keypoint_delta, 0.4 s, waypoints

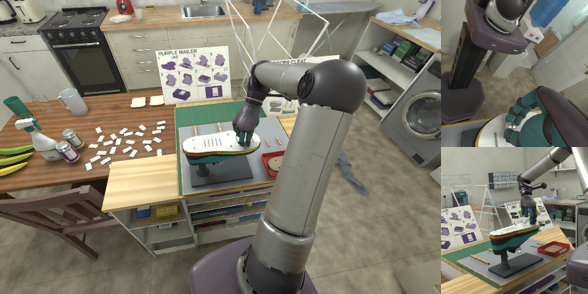R 98 538 494, 0 100 0, -47 0 -88, 10, tips 16 34 124, 24 57 126, 6 60 125, -10 43 56, -22 42 51. Base. Camera 770, 0 76 65, 100 0 0

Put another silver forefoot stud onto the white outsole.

R499502498505500484498500517t501510497i499494498m500496498r500499500l501499501 B500500500
